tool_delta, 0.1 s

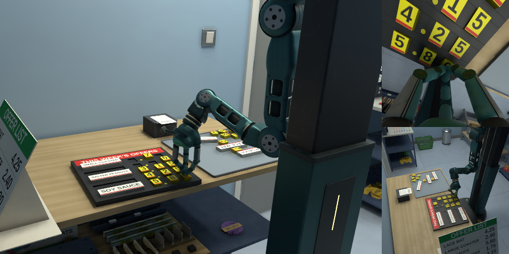R 8 545 1165, 0 100 0, 86 0 51, 0, tips 0 -7 152, 6 3 153, -6 3 153. Base. Camera 1377, 2 32 95, 100 -5 0

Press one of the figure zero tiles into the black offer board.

R500501501500500500500t500502498i496498497m505497497 B500500500
